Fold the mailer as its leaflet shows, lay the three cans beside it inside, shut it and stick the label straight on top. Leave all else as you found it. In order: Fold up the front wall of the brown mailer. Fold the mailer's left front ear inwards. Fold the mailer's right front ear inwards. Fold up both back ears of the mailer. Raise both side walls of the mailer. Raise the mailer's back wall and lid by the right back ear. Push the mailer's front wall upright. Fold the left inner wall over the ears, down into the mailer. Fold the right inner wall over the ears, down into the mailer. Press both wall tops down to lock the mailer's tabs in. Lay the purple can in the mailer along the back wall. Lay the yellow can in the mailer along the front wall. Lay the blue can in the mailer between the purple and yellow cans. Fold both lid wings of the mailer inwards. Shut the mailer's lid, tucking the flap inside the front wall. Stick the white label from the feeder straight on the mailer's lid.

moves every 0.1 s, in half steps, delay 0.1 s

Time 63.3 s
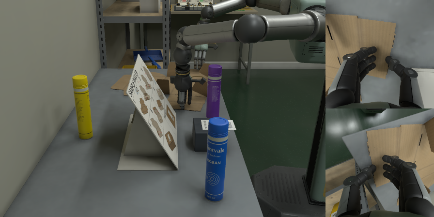C523 R552646736491592461480460411016t500481645i523515647m500515647r477515647e630556776 L522646603505597524479525405022t500523646i523484647m500484647r477484647e574555542

L504504506525502494500t500491499
L506504507522502495500t500490498
L505506509t500488498
Rt500502500 Lt500487497
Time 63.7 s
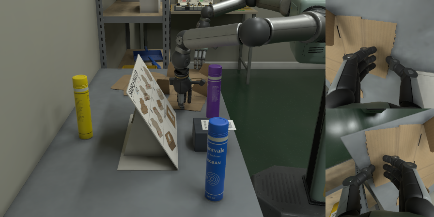C523 R552646736491592461480460411018t500480645i523516647m500515647r477516647e630556776 L522646602507593535480536409022t500523646i523484647m500484647r477484647e577557538

Rt500503500 Lt500486497
Lt500486496
Rt500504500 Lt500485496
Lt500485496
R501502494500500500500t500505500 L507502514t500484495
R502492492503500499500 L506492516503502499500t500484495
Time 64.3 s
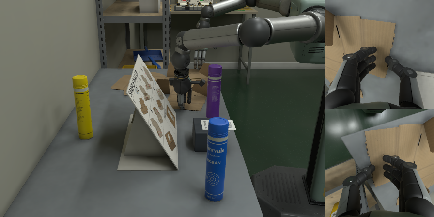C523 R552646736491592462479461410018t500479646i523516647m500515647r477516647e630556776 L522646602508593535480536409020t500521646i523484647m500484647r477484647e577557538

R501484489503498499500t500506499 L506482516t500483495
R499476488t500509498 L504472515t500484494
R499468484t500512496 L507468514507500499500t500484494
R498464481494500504500t500515496 L508466515510500498500
